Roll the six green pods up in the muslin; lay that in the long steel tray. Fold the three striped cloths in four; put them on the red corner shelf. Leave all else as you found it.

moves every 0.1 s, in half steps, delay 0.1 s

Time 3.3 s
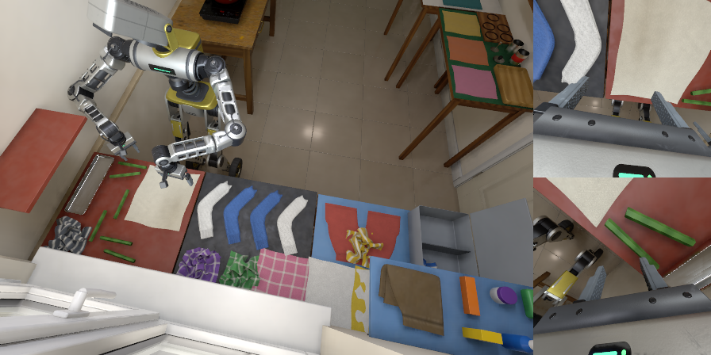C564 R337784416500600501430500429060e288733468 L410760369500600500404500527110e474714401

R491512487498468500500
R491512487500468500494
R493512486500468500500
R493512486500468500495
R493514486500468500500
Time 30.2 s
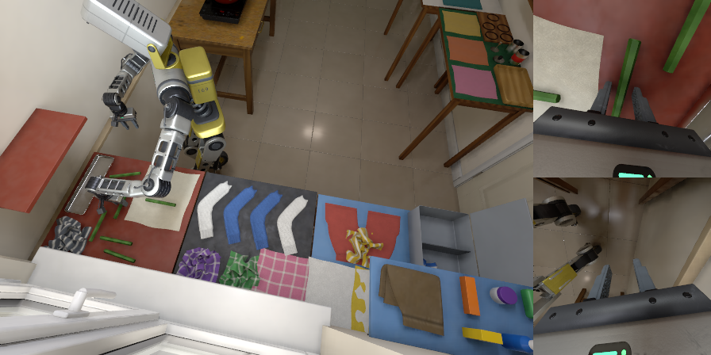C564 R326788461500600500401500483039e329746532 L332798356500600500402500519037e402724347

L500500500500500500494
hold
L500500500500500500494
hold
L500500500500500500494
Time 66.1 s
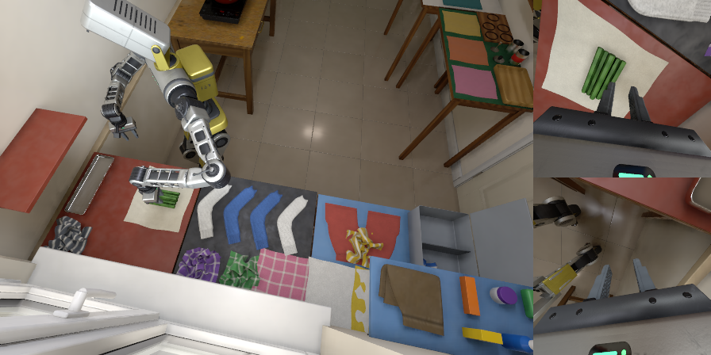C564 R330788443500600500407500463039e319746515 L394767351500600500512500401025e462701349

B500500573
R502500500 B500500576
B500500578
B500500579
B500500578
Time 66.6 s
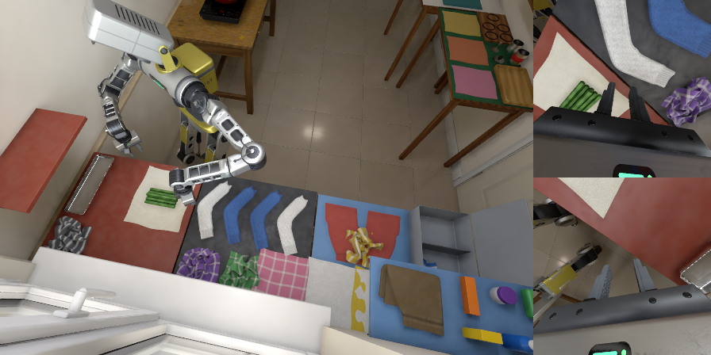C564 R342788420500600500422500438039e310746486 L429767350500600500540500408025e495701367

B500500576
B500500574
B500500570
B500500565
B500500559
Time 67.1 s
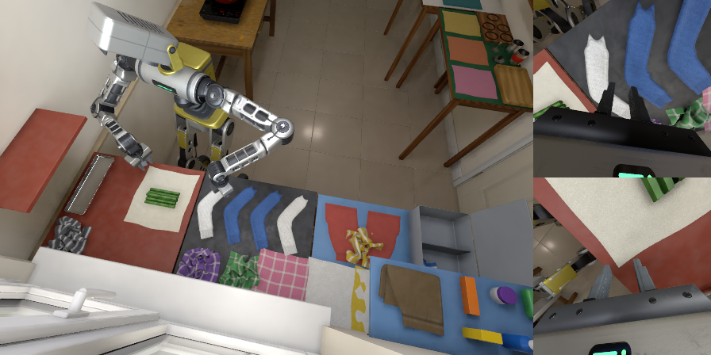C564 R359788401500600500443500418039e310746456 L463767359500600500564500423025e521701395

B500500552
B500500544
R498500500 B500500536
B500500527
L498500498 B500500517
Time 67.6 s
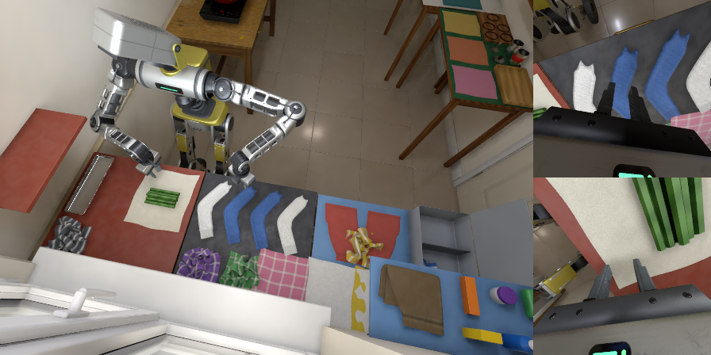C564 R372788393500600500458500409039e315746436 L482767370500600500577500436025e534701416

R498500500 B500500507
hold
hold
hold
hold
L498500500500500502500
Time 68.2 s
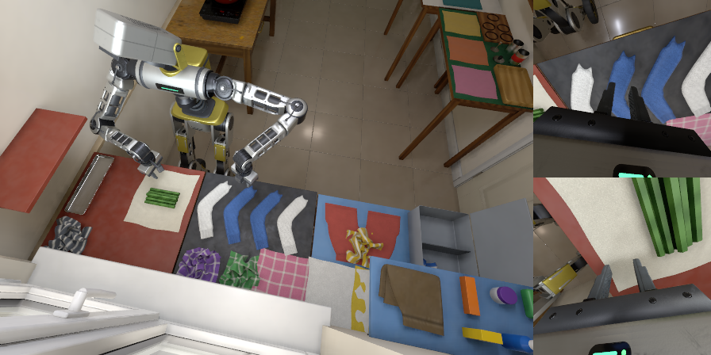C564 R374788392500600500460500408039e316746433 L484767371500600500578500437025e535701420

L488500499500500504500
L476502498501502510500
L460502495499502518500
L445500494500502524500
L431496493500502530500
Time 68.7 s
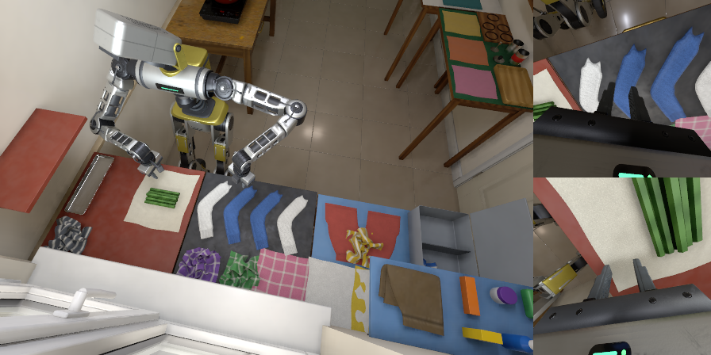C564 R374788392500600500460500408039e316746433 L477767370490599500577508436025e535702419

L417490490501502536500
L405484489501502542500
L395474488500500548500
L387462486500498552500
L382448483500496556500e484522475
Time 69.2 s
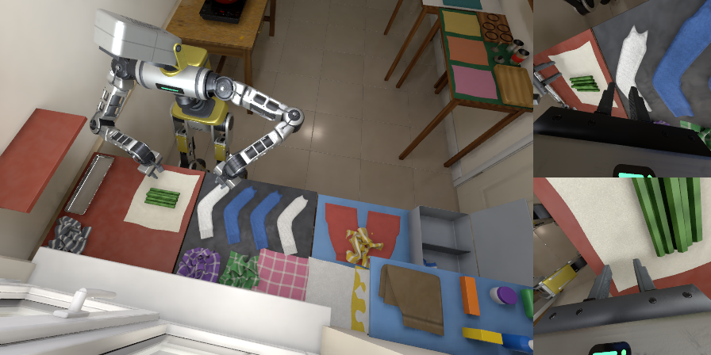C564 R374788392500600500460500408039e316746433 L451763367453588501567537436025e532708414

L382434477503492562500e482524475
L384420471503488566500e478528474
L389408464505484568500e474532472
L398396455509478568500e474530472
L414388444511472569500e470532472
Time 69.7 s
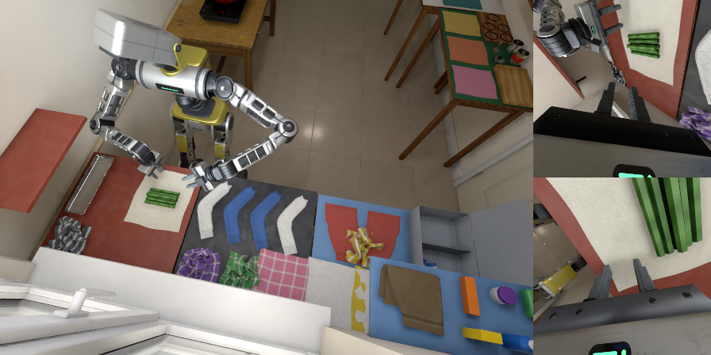C564 R374788392500600500460500408039e316746433 L419741359411546496540572444025e526716406

L431388433515468569500e466536472
L448394422521462567500e462538473
L465406412527458562500e458538473
L483424405534456558500e456536475
L495450400542454551500
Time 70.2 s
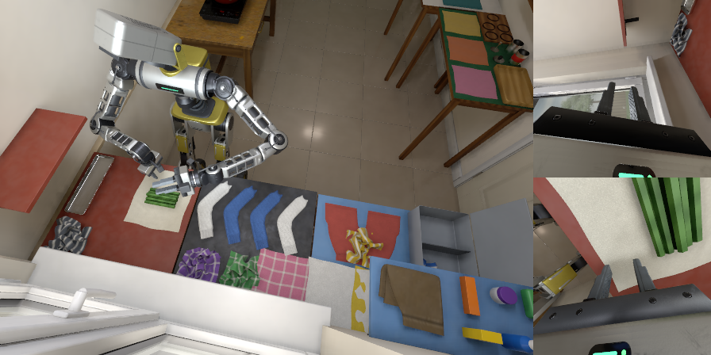C564 R374788392500600500460500408039e316746433 L404713338407491466502595468025e516725398

L503480400549452542500
L505510403555454536500e446536478
L504538415562456529500e440538480
L499570432570460523500e441532482
L490590453573466515500e439528482
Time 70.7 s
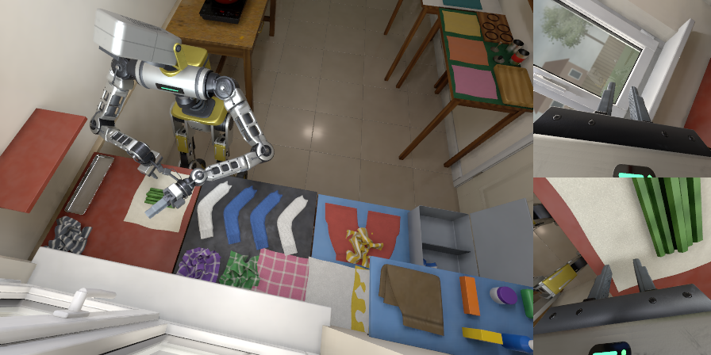C564 R374788392500600500460500408039e316746433 L404715313435492424472595514025e502734392

L480606477577474506500e437524483
L472614502578480500500e437518485
L466616525578486494500e435514485
L459616545575492486500e433508485
L456610561575500478500e430498481
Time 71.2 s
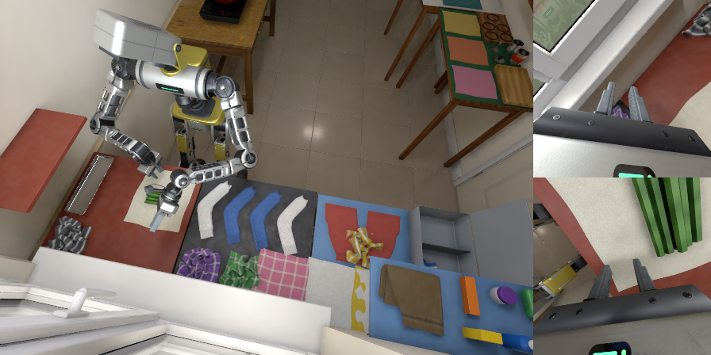C564 R374788392500600500460500408039e316746433 L397745312452549427462563568025e484740387

L461596569570508469500e428488479
L473578562559516462500
L485556543543522463500
L498538524532522466500
L507524512524520470500
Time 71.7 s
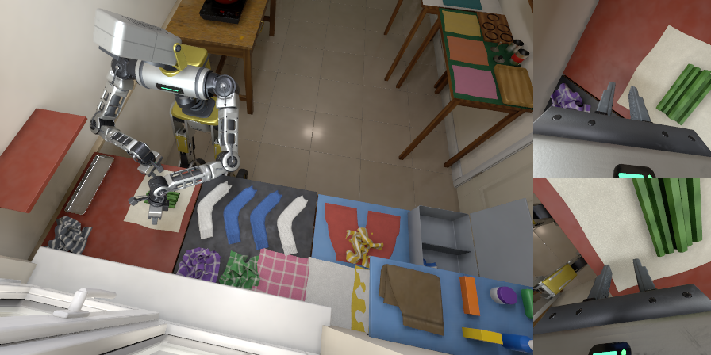C564 R374788392500600500460500408039e316746433 L389767327469591471487526596025e466736382

L510514503518520473500
L514506499514518477500e471462484
L514502499512516479500e477462486
L516498497511514481500e477468490
L514496497511512485500e477470492
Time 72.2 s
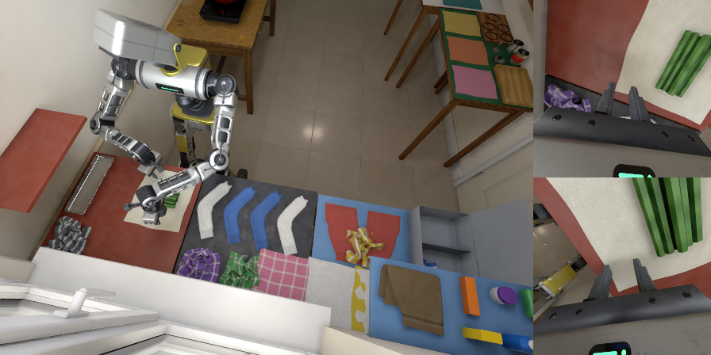C564 R374788392500600500460500408039e316746433 L392770328489599490508511599025e456726377

L512494499509510487500
L512492499507508489500
L510494499507506491500
L508494499506506494500
L506496500504504496500
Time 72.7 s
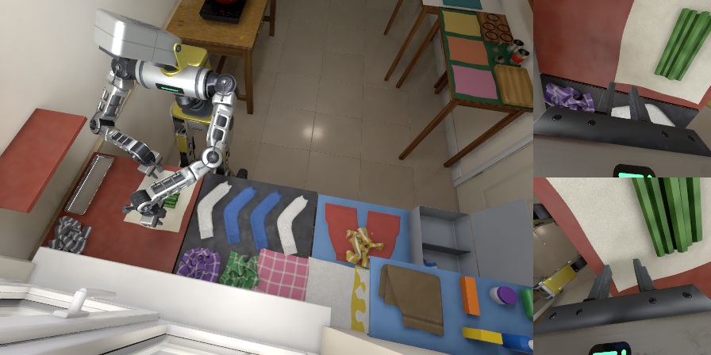C564 R374788392500600500460500408039e316746433 L396768327498600499517502599025e451720376

L504496500502502498500
hold
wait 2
L500502500
R500498500e500506498 L500508500e502502498
Re500512494 L500516500e500510498
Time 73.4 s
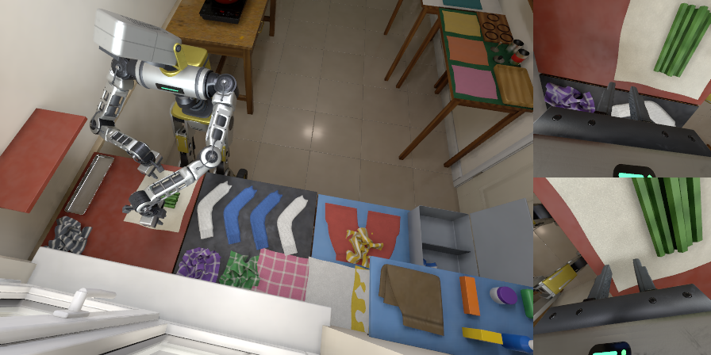C564 R374788392500600500460500408039e316746433 L396767327500600500519500598025e450719376

Re499516492 L502522498e500522500
Re499520490 L500526500e498528500
Re501524488 L500532500e498532500
Re501526486 L500536500e500536500
Re501528486 L500538500e500538500
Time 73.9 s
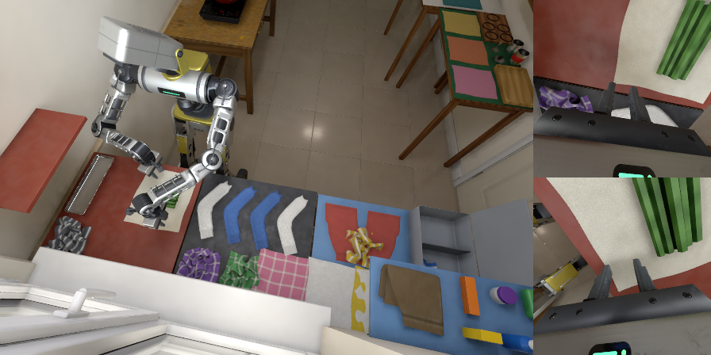C564 R374788392500600500460500408039e316751431 L396774327500600500519500598025e450725375

Re503528486 L500538500e500538500
Re503526486 L500538500e498538500
Re503526486 L500536500e498536500
Re503524486 L500534500e500534500
Re503520488 L500528500e500528500
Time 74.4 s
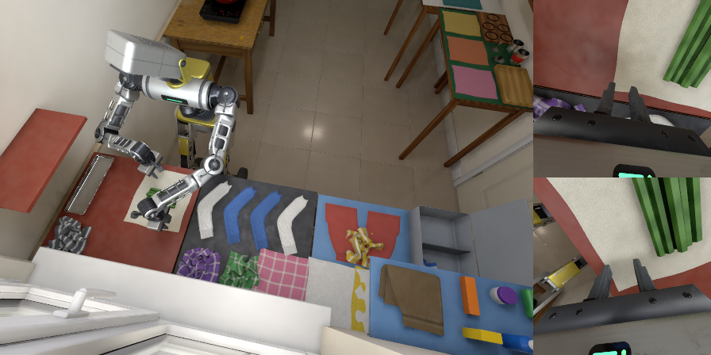C564 R374788392500600500460500408039e316758428 L396785327500600500519500598025e450736375

R500502500e499512490 L500522500e500522500
Re497504492 L500516500e500516500
hold
hold
hold
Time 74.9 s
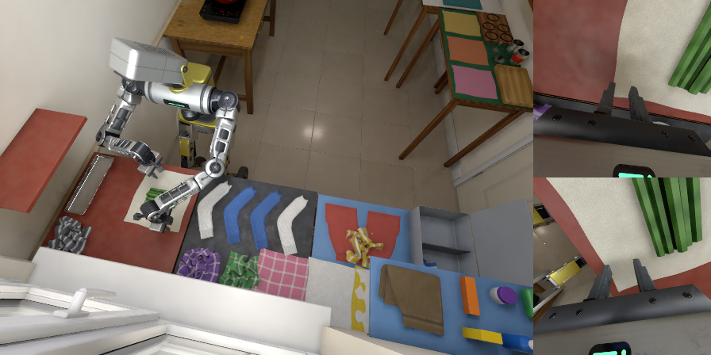C564 R374788392500600500460500408039e316761425 L396790327500600500519500598025e450741375

R491502481500496500500e490484495 L500504500
R479502459500492500496e479464488 L500506502
R468502440500490500500e473444482 L500506502
R463502429500488500497e472432480 L500506500500500500503
R460502421500486500500e480432479 L500508500
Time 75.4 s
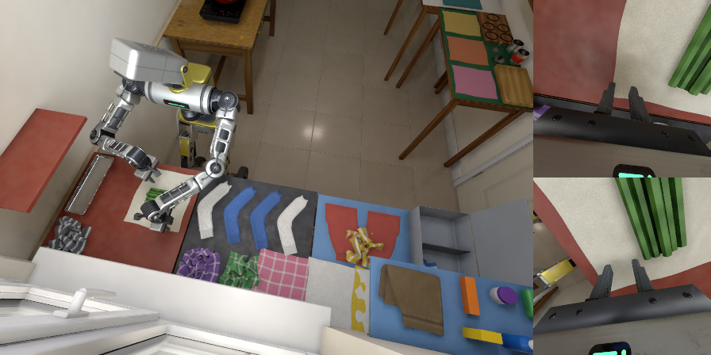C564 R370788384500600500465500406035e312754423 L396791327500600500519500598025e450742375

R460504419500486498500e497454480 L500508502
R462506419500488498500 L500508502
R466510420498490500497 L500510502
R470516418498492500500 L500510502
R472520418500494500500 L500510502
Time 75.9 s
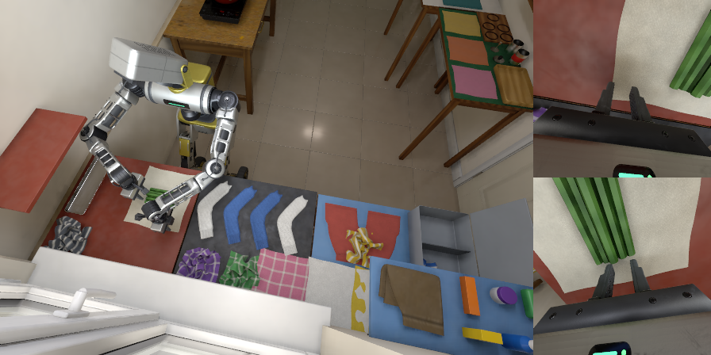C564 R359790362500600500476500403029e313743417 L396793328500600500519500598028e450743376

R474524418498496500500 L500512502
R478524421498496500500 L502512504
R483520439 L500510502
R489514459498498502500 L500506500
R494508478498498502500
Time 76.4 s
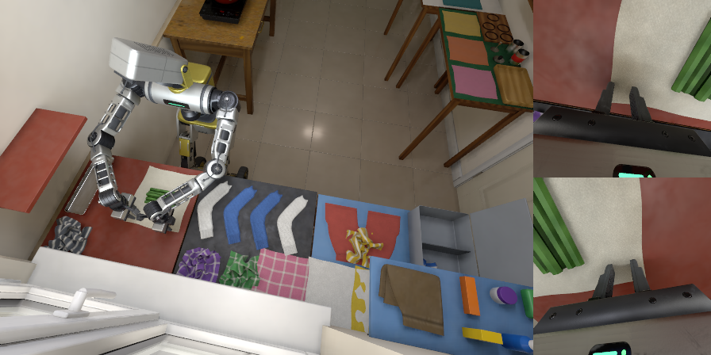C564 R352795341501600501480501402029e326740408 L397796328500600500519500598028e451745376

hold
hold
hold
L500502500
R502508500 L500506500
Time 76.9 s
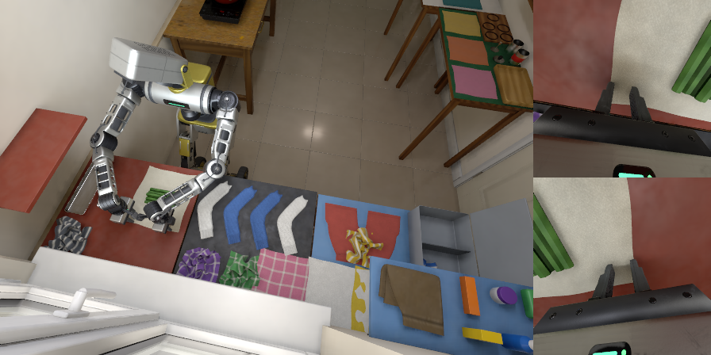C564 R351796338500600500481500402029e328740406 L397796328500600500519500598028e451745376

R502514500 L500508500
R500512500
R500508500 L500502502
L500502502
L500504500
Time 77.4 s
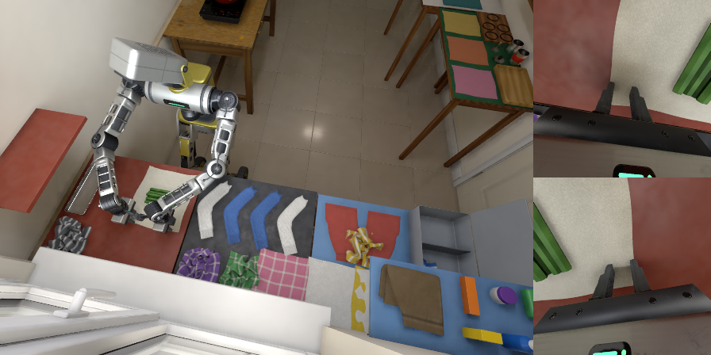C564 R351798338500600500481500402029e329741406 L397797329500600500519500598028e451745376

L500504498
R500506502 L500504498
hold
R500506500500500500492 L500504500500500500495
hold
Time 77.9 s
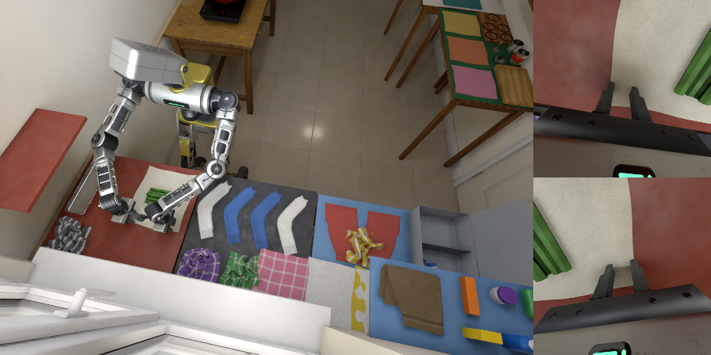C564 R351798338500600500481499402027e329741407 L397798328500600500519500598027e451745377

L500504500
hold
R500508502502500500497 L500506500502500498493
R500506502502500500497
R500506500500500500493 L500506500500500500496
hold
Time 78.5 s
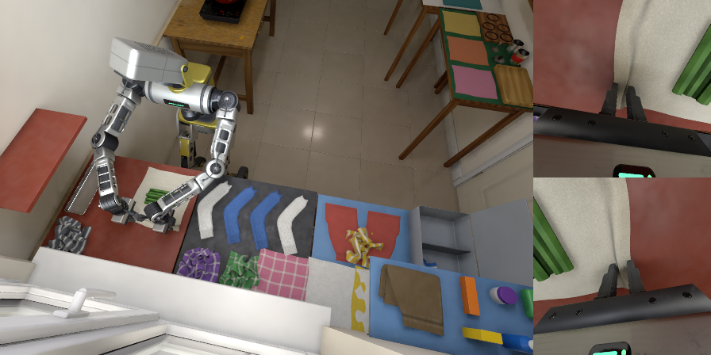C564 R351798338500600500481500402018e329741406 L397798328500600500519500598016e450745377

R498508502502500500497 L500504500500500500496
hold
R500508502502500500497 L500506500502500500497
hold
hold
